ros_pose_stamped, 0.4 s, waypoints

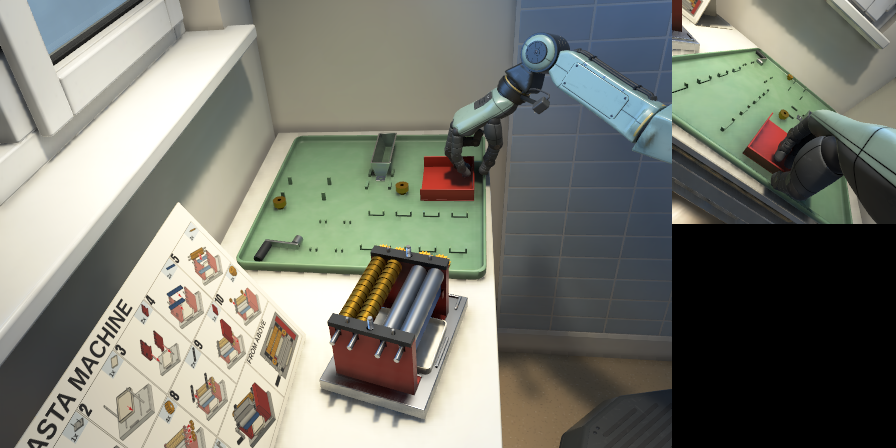R 558 126 47, -1 0 -100, 70 72 -1, 16, tips 20 38 149, 31 73 150, 8 74 150, -13 48 80. Base. Camera -211 913 720, 70 -40 -59, -56 -82 -11
pose: {position: {x: 0.5580, y: 0.1255, z: 0.0468}, orientation: {x: -0.377, y: -0.926, z: 0.003, w: 0.002}}
gripper: {position: 0.0163}
thumb: {thumb_x: 0.0196, thumb_y: 0.0383, thumb_z: 0.1489}
index: {index_x: 0.0307, index_y: 0.0732, index_z: 0.1499}
middle: {middle_x: 0.0079, middle_y: 0.0741, middle_z: 0.1496}
ring: {ring_x: -0.0131, ring_y: 0.0482, ring_z: 0.0799}
base: {forward: 0.0000, left: 0.0000, turn_left: 0.000}

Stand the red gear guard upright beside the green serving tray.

pose: {position: {x: 0.5586, y: 0.1257, z: 0.0307}, orientation: {x: -0.377, y: -0.926, z: -0.002, w: -0.002}}
gripper: {position: 0.0000}
thumb: {thumb_x: 0.0199, thumb_y: 0.0459, thumb_z: 0.1488}
index: {index_x: 0.0308, index_y: 0.0654, index_z: 0.1500}
middle: {middle_x: 0.0079, middle_y: 0.0670, middle_z: 0.1496}
ring: {ring_x: -0.0132, ring_y: 0.0481, ring_z: 0.0794}
